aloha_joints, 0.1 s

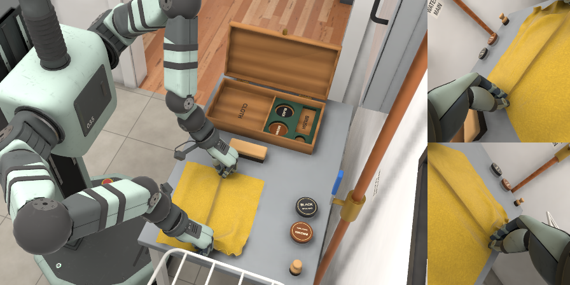R joints 123 41 44 126 44 27 -24, 470 -179 14, 0 -1 -100, 99 15 0, 0, tips 12 32 106, 18 43 106, 3 42 106, -11 38 102. L joints 133 -5 38 121 39 19 22, 456 45 14, 0 2 -100, -100 4 1, 0, tips 12 -30 106, 18 -42 106, 3 -43 106, -11 -38 102. Torso joints 590. Base. Camera 659 -640 1049, -20 59 -78, 94 33 1
[2.319, -0.088, 0.669, 2.116, 0.683, 0.329, 0.380, 0.00, 0.012, -0.030, 0.106, 0.018, -0.042, 0.106, 0.003, -0.043, 0.106, -0.011, -0.038, 0.102, 2.147, 0.720, 0.772, 2.204, 0.773, 0.476, -0.424, 0.00, 0.012, 0.032, 0.106, 0.018, 0.043, 0.106, 0.003, 0.042, 0.106, -0.011, 0.038, 0.102, 0.590, 0.000, 0.000, 0.000]

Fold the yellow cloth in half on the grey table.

[2.316, -0.088, 0.667, 2.115, 0.681, 0.326, 0.377, 0.00, 0.013, -0.046, 0.101, 0.017, -0.034, 0.103, 0.004, -0.038, 0.104, -0.011, -0.038, 0.103, 2.142, 0.718, 0.770, 2.202, 0.771, 0.477, -0.426, 0.00, 0.013, 0.047, 0.101, 0.017, 0.035, 0.103, 0.003, 0.039, 0.104, -0.011, 0.038, 0.102, 0.590, 0.000, 0.000, 0.000]
